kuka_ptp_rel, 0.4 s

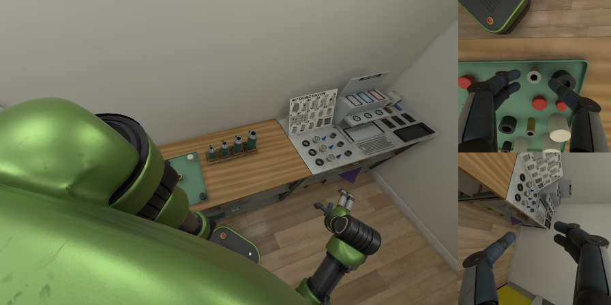R joints 5 -20 143 0 -100 1, 459 -254 383, 89 -9 -45, 45 -4 89, 62, tips 0 -40 146, 12 39 147, -12 39 147. L joints 96 -15 96 -27 -52 -133, 10 534 68, 3 -4 -100, -67 74 -4, 44, tips 0 31 146, 12 -30 147, -12 -31 147. Torso joints 816. Base. Head 31 58. Camera 91 36 1008, 46 27 -84, 51 -86 0

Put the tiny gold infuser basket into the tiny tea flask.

R: GRIP(62.2)
L: PTP_REL {A1 -0.13, A2 0.74, A3 -3.41, A4 -1.09, A5 2.31, A6 1.74}
L: GRIP(27.6)
L: SET_thumb({thumb_x 0.0, thumb_y -6.8, thumb_z 0.0})
L: SET_index({index_x 0.0, index_y 7.2, index_z 0.0})
L: SET_middle({middle_x 0.0, middle_y 6.5, middle_z 0.0})
